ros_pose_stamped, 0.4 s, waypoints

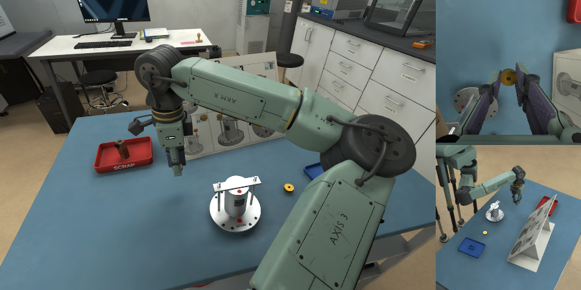R 632 33 103, 0 1 -100, 100 3 0, 23. Base. Head -9 40. Camera 240 -13 490, 76 -11 -64, -15 -99 0
pose: {position: {x: 0.6317, y: 0.0326, z: 0.1034}, orientation: {x: -0.696, y: -0.718, z: -0.002, w: 0.003}}
gripper: {position: 0.0228}
base: {forward: 0.0000, left: 0.0000, turn_left: 0.000}
head: {pan: -0.151, tilt: 0.699}

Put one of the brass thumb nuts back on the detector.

pose: {position: {x: 0.6172, y: 0.0177, z: 0.1755}, orientation: {x: -0.323, y: -0.947, z: 0.000, w: 0.001}}
gripper: {position: 0.0127}
base: {forward: -0.0001, left: -0.0002, turn_left: 0.000}
head: {pan: -0.149, tilt: 0.699}
